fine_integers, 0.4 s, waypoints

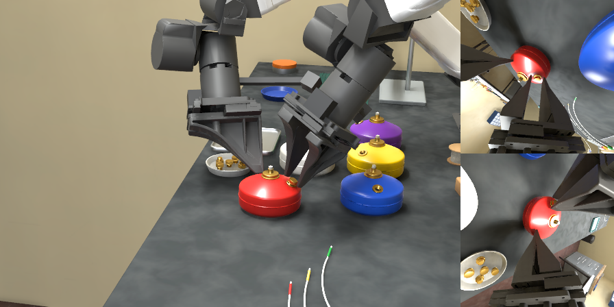R 422 19 45, -17 59 -79, -19 76 62, 0. L 366 59 51, 56 19 -81, -75 54 -39, 21. Camera 342 1004 454, 11 -92 -37, -99 -13 1
42193,1918,4483,3621,-28579,-9836,0,36573,5862,5055,-12586,21771,-1550,2092

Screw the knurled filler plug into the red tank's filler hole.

42192,1919,4494,3621,-28572,-9845,0,36564,5887,5021,-12574,21793,-1527,1061
